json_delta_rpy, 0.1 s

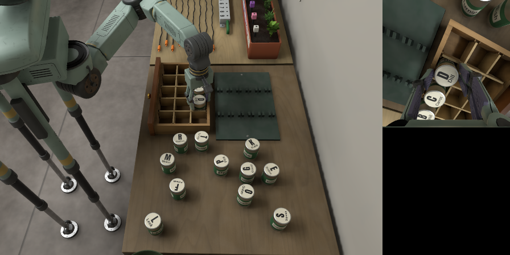R 621 -67 77, 0 -1 -100, -98 -22 1, 57. Base. Camera 481 -780 930, 8 57 -82, 98 -19 -3

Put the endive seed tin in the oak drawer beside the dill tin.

{"arm": {"position": {"x": 0.6, "y": -1.5, "z": 9.5}}}
